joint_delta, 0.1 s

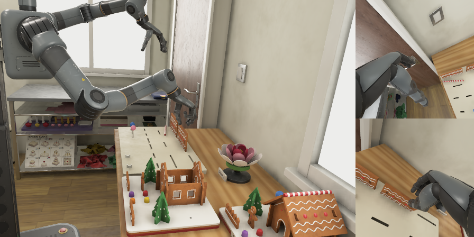R joints 23 38 -27 97 17 -74 49, 640 -269 136, 0 0 -100, 97 -25 0, 20, tips 17 29 124, 25 65 124, 6 65 125, -13 40 66. L joints 98 54 -70 88 -104 80 -124, 606 36 428, 0 0 -100, -100 0 0, 96, tips 17 13 122, 29 -106 123, 6 -107 125, -18 -107 121. Torso joints 769. Base. Camera 28 -1312 513, 46 84 -29, 88 -46 8

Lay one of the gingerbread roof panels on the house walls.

R509483486481485508510501t500500500i500500500m500500500r500500500 L500499500500500500501500 B500500500
